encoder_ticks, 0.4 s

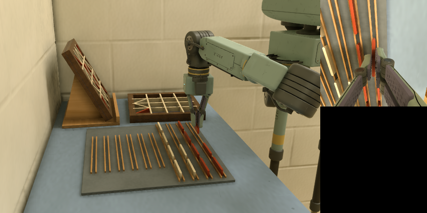R joints -61 103 63 139 61 97 22, 498 -61 889, 0 0 -100, -96 26 0, 5. Torso joints 561. Base. Camera 956 851 1281, -33 -89 -32, -94 34 0
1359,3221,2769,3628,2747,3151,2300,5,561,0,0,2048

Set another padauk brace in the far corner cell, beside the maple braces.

1504,3241,2765,3558,2736,3169,2420,0,561,0,0,2048
